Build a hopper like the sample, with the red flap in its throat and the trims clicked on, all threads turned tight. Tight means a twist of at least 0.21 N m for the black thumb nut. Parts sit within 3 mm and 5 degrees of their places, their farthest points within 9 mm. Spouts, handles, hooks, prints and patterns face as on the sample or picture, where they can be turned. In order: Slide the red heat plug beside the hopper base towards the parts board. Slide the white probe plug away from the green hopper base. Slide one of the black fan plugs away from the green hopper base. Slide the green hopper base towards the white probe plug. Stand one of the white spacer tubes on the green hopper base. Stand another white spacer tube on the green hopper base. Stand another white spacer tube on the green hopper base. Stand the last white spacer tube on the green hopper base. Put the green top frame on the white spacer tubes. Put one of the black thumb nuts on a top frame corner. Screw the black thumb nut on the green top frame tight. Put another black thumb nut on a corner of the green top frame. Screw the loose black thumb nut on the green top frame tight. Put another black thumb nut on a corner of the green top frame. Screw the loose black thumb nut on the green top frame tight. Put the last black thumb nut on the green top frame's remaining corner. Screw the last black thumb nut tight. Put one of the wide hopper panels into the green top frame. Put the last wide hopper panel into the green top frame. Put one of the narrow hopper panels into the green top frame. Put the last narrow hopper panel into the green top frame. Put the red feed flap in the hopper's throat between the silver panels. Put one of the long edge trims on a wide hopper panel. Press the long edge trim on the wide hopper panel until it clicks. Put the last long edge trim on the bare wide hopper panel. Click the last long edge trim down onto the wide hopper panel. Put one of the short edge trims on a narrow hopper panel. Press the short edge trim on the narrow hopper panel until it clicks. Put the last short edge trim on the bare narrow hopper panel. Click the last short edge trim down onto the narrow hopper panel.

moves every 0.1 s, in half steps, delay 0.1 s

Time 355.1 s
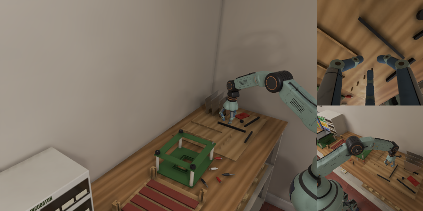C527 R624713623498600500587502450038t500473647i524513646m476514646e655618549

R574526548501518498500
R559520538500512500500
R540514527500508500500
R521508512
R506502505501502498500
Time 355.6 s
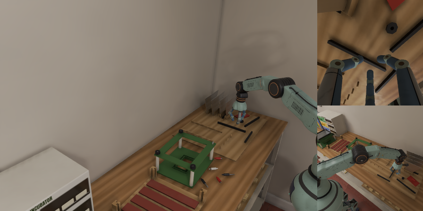C527 R640719633498600499580501440038t500473647i524513646m476514646e663627555

R500500500
hold
hold
B500496500
B500488500
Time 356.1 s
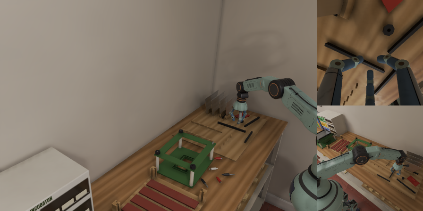C527 R640719634499600500580501440038t500473647i524513646m476514646e663627555

B500480500
B500474500
B500470500
B500470500
B500472500
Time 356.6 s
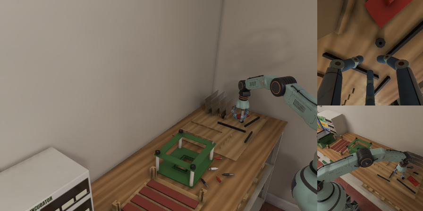C527 R648719644499600500580501440038t500473647i524513646m476514646e671627566

R498500499 B500475500
B500481500
B500489500
hold
hold
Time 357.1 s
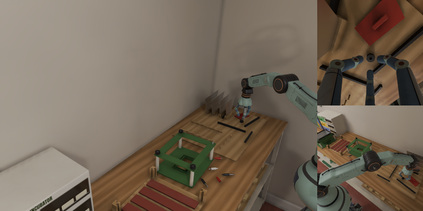C527 R654719653499600500580501440038t500473647i524513646m476514646e676627574

hold
hold
hold
hold
hold
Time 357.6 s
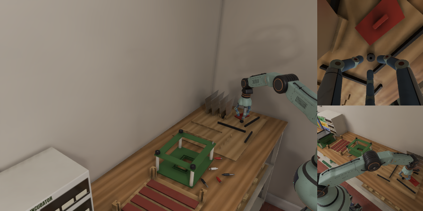C527 R654719652499600500580501440038t500473647i524513646m476514646e676627573

hold
hold
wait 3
R502514496
R503530495
R503534495
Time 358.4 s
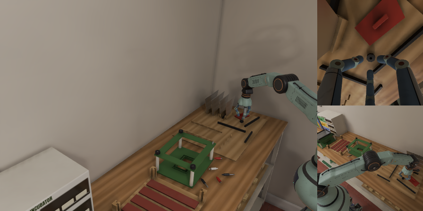C527 R654721651499600500580501440038t500473647i524513646m476514646e676628574

R501530498
R500526500
R500524500
R500516500
hold
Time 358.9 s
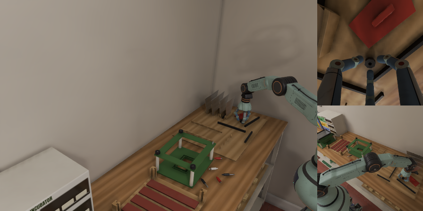C527 R654729651499600500580500440038t500473647i524513646m476514646e676632574

hold
hold
Rt500505500i496498500m504498500
hold
Rt500505500m504498500
Rt500505500i496498500m504497500
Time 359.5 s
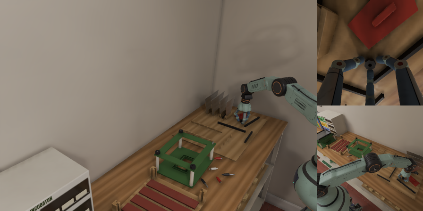C527 R654729651499600500580501440031t500478647i521512646m479512646e676632574

Rt500505500m504497500
Rt500505500i496498500m504497500
Rt500501500i499500500m501500500
Rt500504498i494497497m506497497
Rt500508496i489493495m511494494
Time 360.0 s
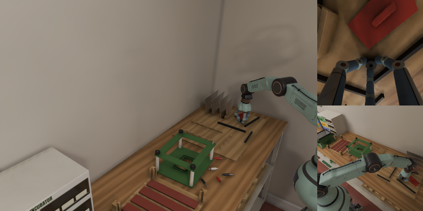C527 R654729651499600500580501440024t500482647i518511647m482510647e676632574

Rt500511495i487492493m514492493
R500490500t500510495
R500474500
R500462500m512494494
R500454500
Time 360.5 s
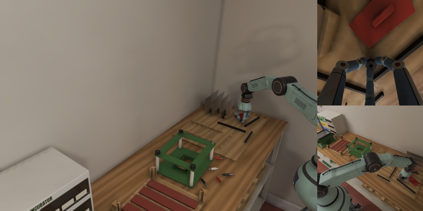C527 R654725651499600500580501440021t500483646i517510646m484509646e676629574

R502452487500490500500t500509496
R504456469498472499500
R506464452498454499500
R507480441500444500500
R509490436500438500500
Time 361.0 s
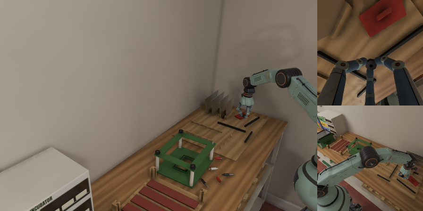C527 R655714643499600500593501462021t500483646i517510646m484509646e676611567

R510492434498436499500
R509492433498436499500
R508492435500438500500
R509492433500436500500
R509492433498436499500
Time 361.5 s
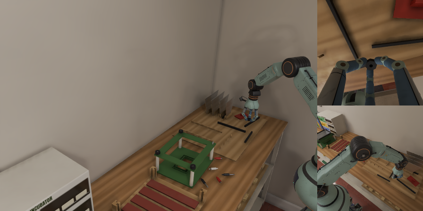C527 R658712627499600500599501515021t500483646i517510646m484509646e677598560

R508492435498436499500
R508492435498438499500
R509490433498436499500
R509492436498436499500i487492493m513495494
R509492436497438501500
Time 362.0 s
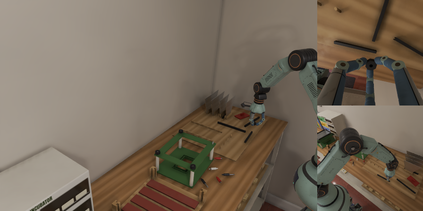C527 R661710606500600500568500573021t500483646i517510646m484509646e678584548

R508492435497438501500
R509492433500436500500
R508492435500436500500
R508492435498436499500
R508492435498436499500
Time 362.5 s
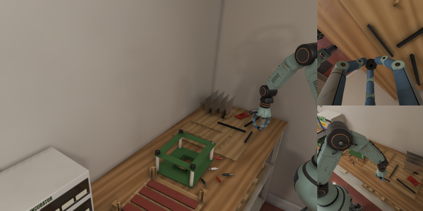C527 R663708588499600500514500599021t500483646i517510646m484510646e679576537

R508492435498438499500
R508492435500436500500
R503492439500438500500
R497492443498436499500
R490492448498436499500
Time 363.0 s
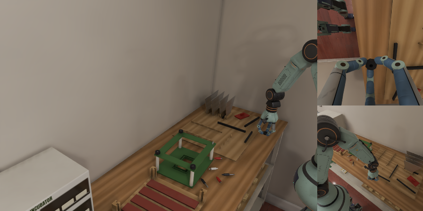C527 R665706571500600500456500590021t500483646i517510646m484510646e680569527

R483492454498436499500
R474492458498438499500
R467492464500436500500
R460492472499436502500
R453492477497438501500
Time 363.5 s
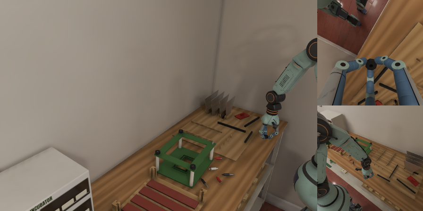C527 R659704560500600500415500553021t500483646i517510646m484510646e679567521

R444492482498436499500
R441492484500438500500
R437492487499438502500
R437492487499438502500
R436492489499438502500
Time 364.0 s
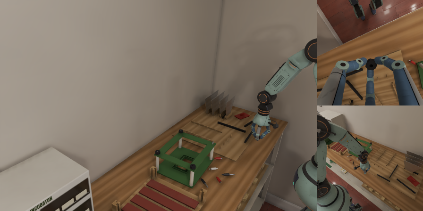C527 R643701554500600499401500489021t500483646i517510646m484510646e673567517

R435492488500436500500
R436492489500438500500
R436492489499436502500
R436492489499436502500
R437492487500436500500
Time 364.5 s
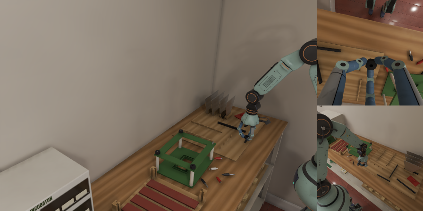C527 R625699551500600499425500434021t500483646i517510646m484510646e666569516

R437492487500438500500
R436492489499438502500
R435492488499436502500
R435492488499436502500
R437492487500436500500
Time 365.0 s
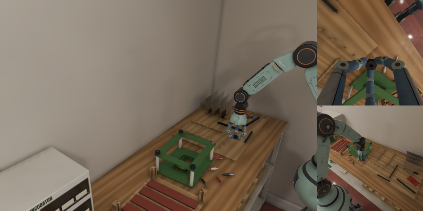C527 R608697547500600499476499403021t500483646i517510646m484510646e658573515

R437492487500438500500
R436494489499438502500
R436494489499438502500
R439492488499438502500
R441492489501440503500
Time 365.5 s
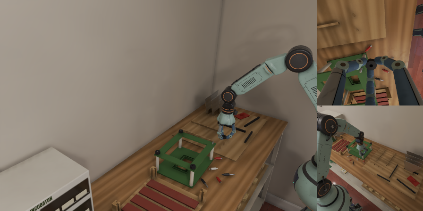C527 R590695544500600499535499406021t500483646i517510646m484510646e649578514

R449494490502448501500
R461496492500460500500
R476496495499476502500
R490498497
hold
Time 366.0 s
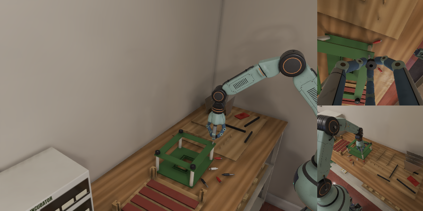C527 R579693542500600499567500426021t500483646i517510646m484510646e645582514

R500500500500500500500
hold
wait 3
R499510502
R498520504
R498520504
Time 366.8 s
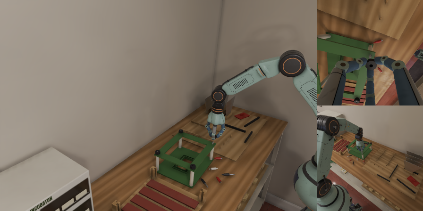C527 R579695542500600499567500426021t500483646i517510646m484510646e644583514

R499516502
R500514500
R500512500
R500508500t501508496i486493492
R500506500
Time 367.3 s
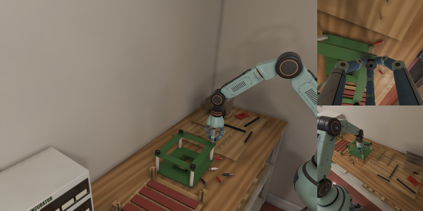C527 R579699542500600499567500426021t500483646i517510646m484510646e642584515

R499504502
hold
R499504502
R497504501
R496504498
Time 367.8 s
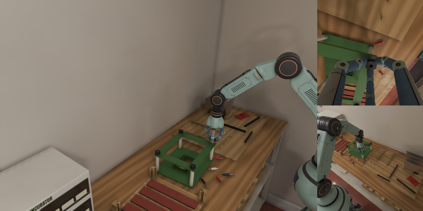C527 R579699542500600499567500426021t500483646i517510645m484510646e642585515

R498504495
R502504496
R505502498
R505500503
R504500504
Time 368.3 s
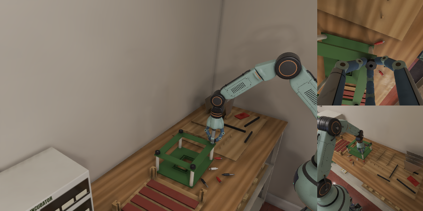C527 R579700542500600499567500426021t500483646i517510645m484509646e642584515

R502500505
R500500504
R499502502
R500506500
R500508500t501508497i487491494
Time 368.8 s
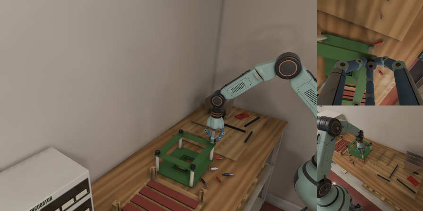C527 R579700542500600499567500426021t500483646i517511645m483509646e642585515

R500510500
hold
hold
R501504503
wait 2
R499504502500544500500
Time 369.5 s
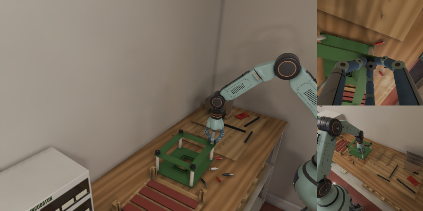C527 R579701542500600499567500426021t500483646i517510645m483509646e641585515

R500504500500590500500
R502504501500606500500
R500504500500608500500
R500504500500608500500
R500504500498606499500t501509496i486494493
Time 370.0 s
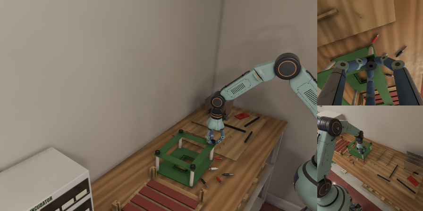C527 R579701542500600500491500400021t500483646i518509646m485510646e641585515

R500504500498608499500
R497504501500608500500
R498502499500606500500
R498502499500608500500
R497504501500606500500
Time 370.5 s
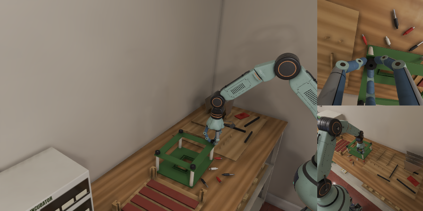C527 R579701542500600499411500454021t500483646i518509646m485510646e641585515

R496502500500606500500t501509496i485495494m510494495
R496502500500608500500
R496502500500608500500
R495502502501608503500
R496502503501608503500
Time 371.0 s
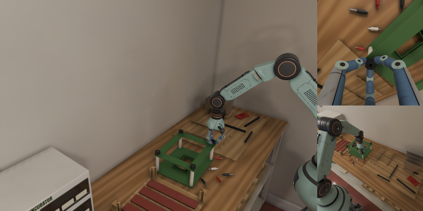C527 R579701542501600499414501551021t500481646i518508645m484508646e641586515

R496502503500606500500
R496502503500606500500
R496502503500606500500
R496502504502608501500
R496502504502608501500
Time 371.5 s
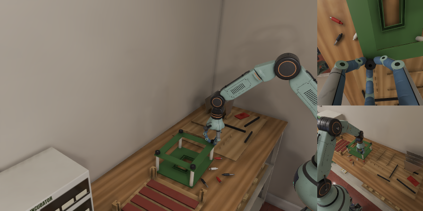C527 R579702542501600499495501600021t500481646i517509645m484508646e641586516

R498502504500608500500
R497502505500608500500
R497502505502608501500
R498502504502606501500
R500502504500608500500
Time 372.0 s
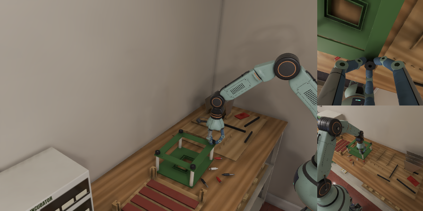C527 R579702542500600499582501557021t500482646i516509645m482508646e641586515

R500502504500608500500
R500502504500600500500t501510495i488493494m514497494
R501502503500562500500
hold
hold
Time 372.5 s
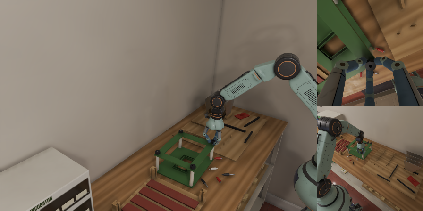C527 R579702542500600499599500483021t500482646i516510645m482509646e641585516

hold
Rt500505498i494496497m507498497
Rt500501500i499500500m501500500
Rt500498500i502501500m498501500
Rt500496500i503502500m497502500
Ri503502500
Ri502501500
Rm499501500
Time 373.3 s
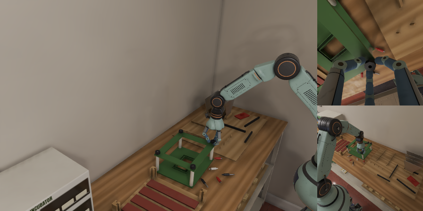C527 R579702542500600499599500483029t500478646i519512646m479510646e641586516

Rt500498500
R498498499500476500500i501500500m500501500
R500496500500432500500t500498500i502500501m500501500
R501498498500402500500m500501500
R501500498500394500500
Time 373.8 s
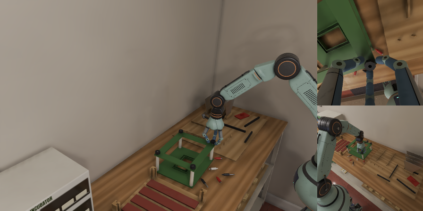C527 R579701542500600499596500527033t500476646i521512646m479512646e641585516

R500500500500392500500
R500500500500390500500
R500500500500392500500
R500500500500392500500
R500500500500390500500
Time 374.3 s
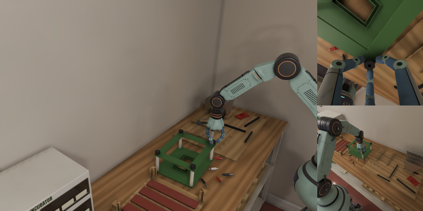C527 R579701542500600499526501596033t500475646i521512647m478512646e641585515

R500500500500392500500
R500500500500392500500
R500500500500392500500i500501500
R500500500500390500500
R500500500498390499500
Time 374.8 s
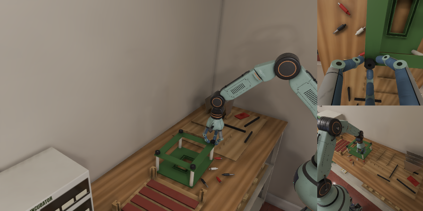C527 R579701542500600500431500572033t500476646i521513647m478512646e641585515

R500500500498390499500
R500500500500390500500
R500500500500390500500
R498500499500392500500
R500500500500390500500
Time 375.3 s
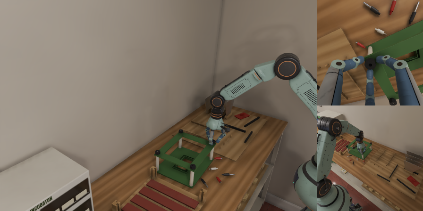C527 R579701542500600499403500477033t500476646i521513647m478512646e641585515

R500500500500392500500
R500500500500390500500
R500500500500390500500
R500500500500390500500
R500500500500390500500
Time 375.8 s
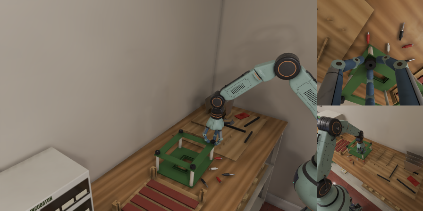C527 R579701542500600499470499405033t500476646i521513647m478512646e641585515

R500500500500392500500
R500500500500392500500
R500500500500392500500
R500500500500392500500
R500500500500414500500
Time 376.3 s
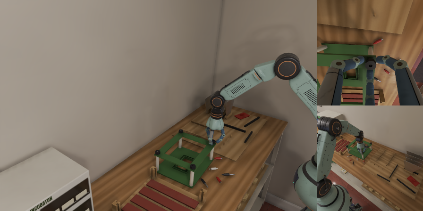C527 R579701542500600499566499425033t500476646i521513647m478512646e641585515

R500500500500458500500
hold
hold
Rt500504500i496497500m504498500
hold
Rt500504500i496497500m504498500
